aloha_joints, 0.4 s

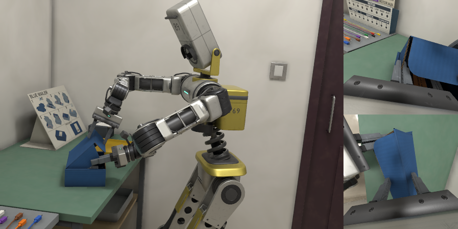R joints 89 19 -91 105 66 -87 -4, 460 -16 961, 38 0 -92, 92 0 38, 56. L joints 69 28 -115 118 -17 -96 114, 468 86 897, 97 3 -26, 3 -100 3, 2. Torso joints 412. Base. Camera 457 1539 1376, -18 -96 -19, -98 17 7
[1.204, 0.487, -2.016, 2.055, -0.291, -1.673, 1.992, 0.02, 1.552, 0.336, -1.589, 1.826, 1.154, -1.523, -0.069, 0.51, 0.412, 0.000, 0.000, 0.000]

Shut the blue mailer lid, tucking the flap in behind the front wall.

[1.204, 0.490, -2.016, 2.060, -0.293, -1.669, 1.995, 0.00, 1.509, 0.269, -1.536, 1.504, 1.377, -1.534, -0.333, 0.51, 0.412, 0.000, 0.000, 0.000]
